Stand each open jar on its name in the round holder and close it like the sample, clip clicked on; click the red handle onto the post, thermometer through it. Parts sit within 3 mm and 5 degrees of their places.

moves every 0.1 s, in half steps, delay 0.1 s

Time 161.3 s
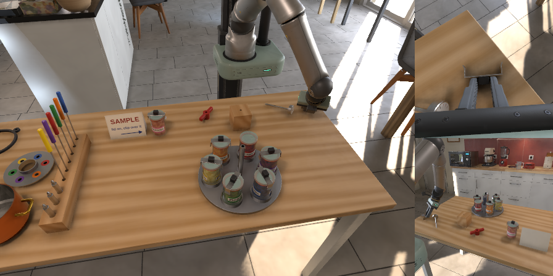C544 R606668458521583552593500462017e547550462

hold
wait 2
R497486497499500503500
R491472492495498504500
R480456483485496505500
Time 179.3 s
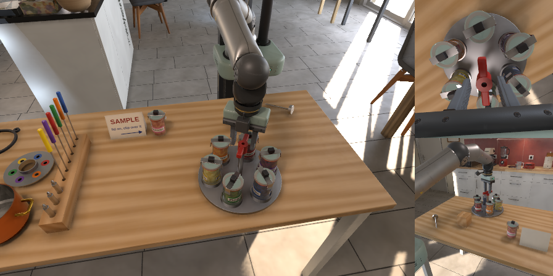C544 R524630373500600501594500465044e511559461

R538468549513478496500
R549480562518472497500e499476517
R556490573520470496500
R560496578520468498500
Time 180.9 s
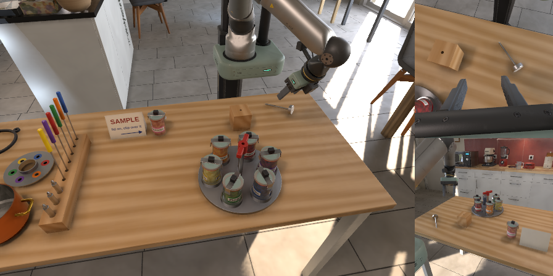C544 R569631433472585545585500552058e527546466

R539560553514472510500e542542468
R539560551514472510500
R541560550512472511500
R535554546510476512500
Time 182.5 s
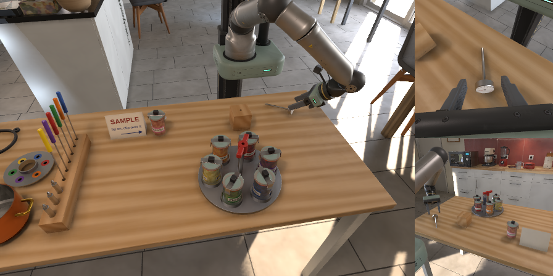C544 R585658454441569542558500581058e550564455

R500546500
R499532498
R500512500
hold
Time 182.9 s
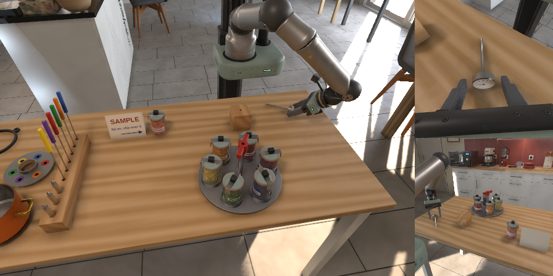C544 R585666454441569542558500581058e552570452

hold
R500500500500500500470
hold
hold
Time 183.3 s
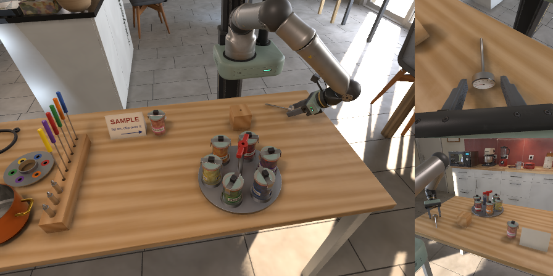C544 R585666454441569542558500581041e552570452

hold
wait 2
R499486498497502499500
R496470493497504497500
R490450486494508494500
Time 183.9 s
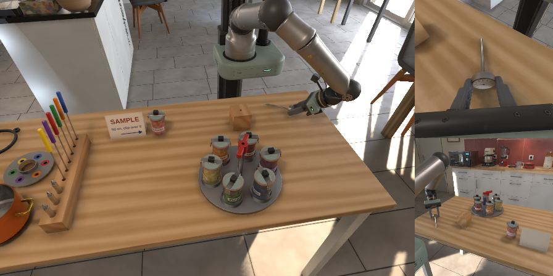C544 R585665454442570542559500581038e551569453

R483436480492510488500
R479422473486514483500e436434530
R475412466484518482500
R472410463483520480500
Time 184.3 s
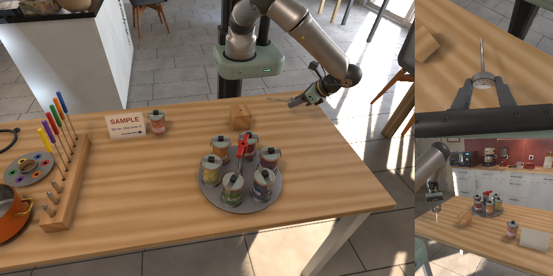C544 R582651450452578541565500576038e541557458

R472410463481520481500
R471410461480520481500e442434562
R471408461478518482500e447440565
R469408461478518482500e456444568
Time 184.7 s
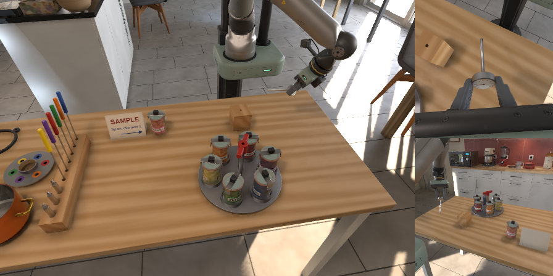C544 R576631441470589534576500565038e527540470

R471410461478520484500e464448568
R471410461476520484500e473452567
R471412461474520485500e476456566
R468420458475520487500
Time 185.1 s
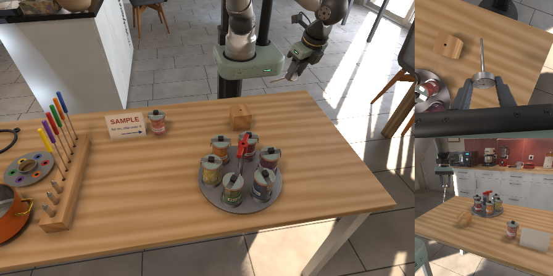C544 R569611432487597520584500553038e519529486

R461434449475520487500
R454452439473520487500
R447468431474520489500
R442484422472520490500
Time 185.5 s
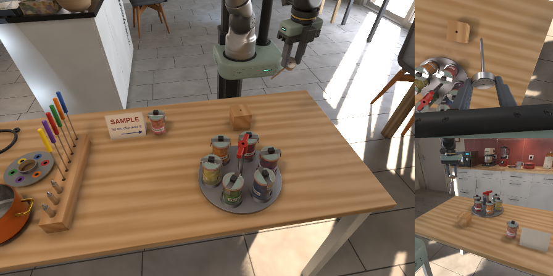C544 R561596421499600502592500540038e515522497

R439494418472520490500e472508504
R437498417470520492500e472512498
R435500413470520492500
R438502415469520495500
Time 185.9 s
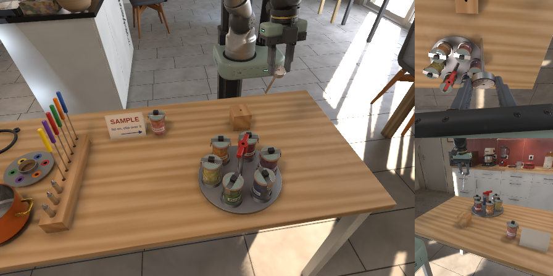C544 R547593403505598480597500525038e510524498

R437504417470522497500
R442510420470520497500
R443516425472518498500
R450518434475516499500
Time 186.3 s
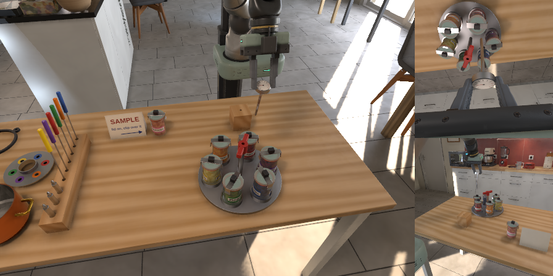C544 R534594385504591458600500509038e507526495

R460518445479514500500
R474516464485510500500
R485510478492506500500
R492506488494502500500
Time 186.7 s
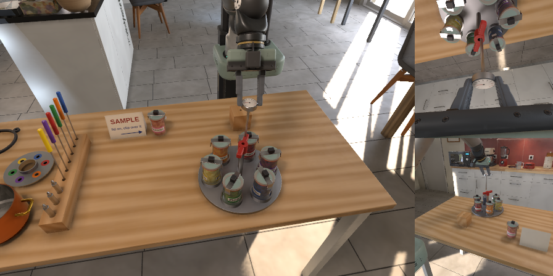C544 R525598373499583445600500499038e506529492

Re493504498
hold
R500500500
hold
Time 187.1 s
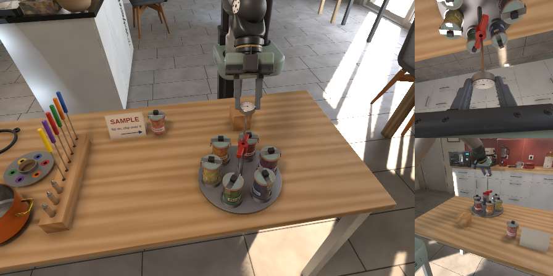C544 R524599371499582442600500498038e505530491

hold
R500502500
R499506498
R499516498
R500524500
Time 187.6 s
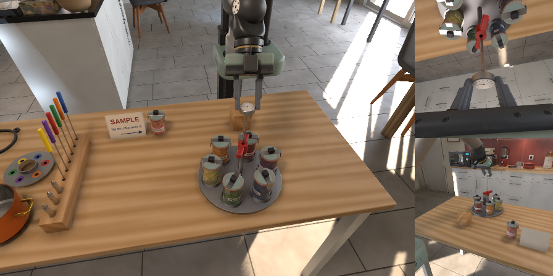C544 R523599371499582443600500498038e505530491

R501522502
R501518502
R500526500
R500536500
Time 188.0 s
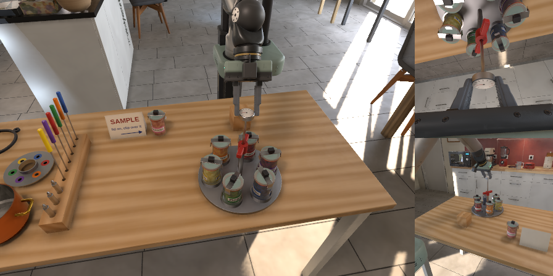C544 R523604371499582443600500498038e505531490

R500544500
R500550500
R500552500
R500552500e501512483
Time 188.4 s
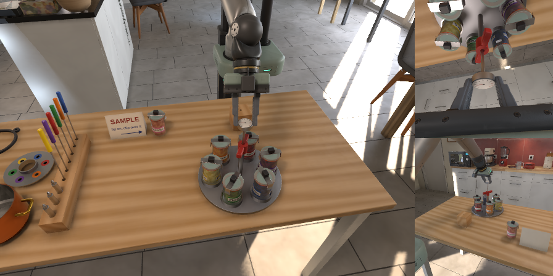C544 R523613371499582443600500498038e506532487

R500546500e502512485
R500542500e504510486
R501534502e503508489
R501526502e503506491
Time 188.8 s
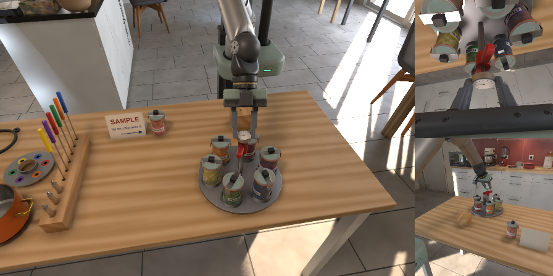C544 R523624371499582443600500498038e506535483

R500518500e504504492
R500510500e503502495
R498504501e501500497
R500502500500502500500e500502500
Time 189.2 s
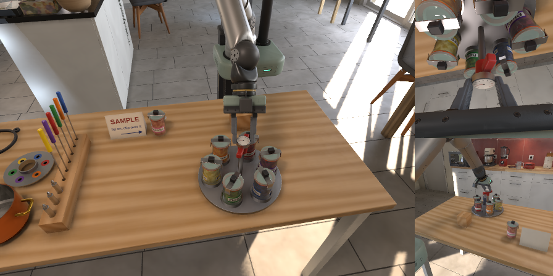C544 R523628371499582442600500498038e507536482

hold
R500502500
R500502500500500500518
hold
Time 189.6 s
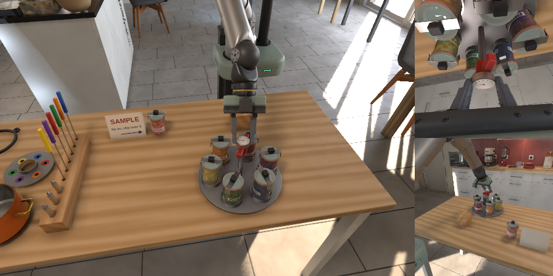C544 R523628371498582442600500497038e507536482

hold
R500500500
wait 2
R501488502
R501474504
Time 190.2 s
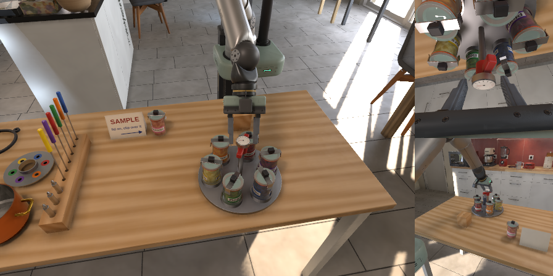C544 R523629371498582442600500497056e507536482

R502456512
R501446523
R504442539
R505444551
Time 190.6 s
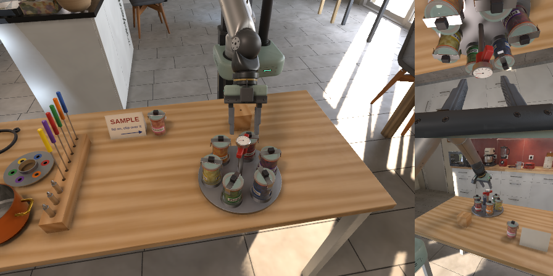C544 R524620374498582442600500497056e507532487

R506456565
R505472572
R506488565e509468556
R506498553
